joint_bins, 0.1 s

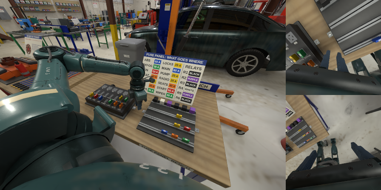R joints 153 35 -120 86 -42 105 -136, 393 -200 440, 0 0 -100, 0 -100 0, 110. L joints 118 78 -123 127 91 -82 23, 344 327 102, 0 1 -100, -41 -91 -1, 22. Torso joints 348. Base. Head 43 40. Camera 91 58 486, 56 52 -64, 68 -73 0

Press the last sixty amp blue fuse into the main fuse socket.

128 128 128 128 128 128 128 255 124 116 131 130 130 133 126 51 128 128 128 128 128 128
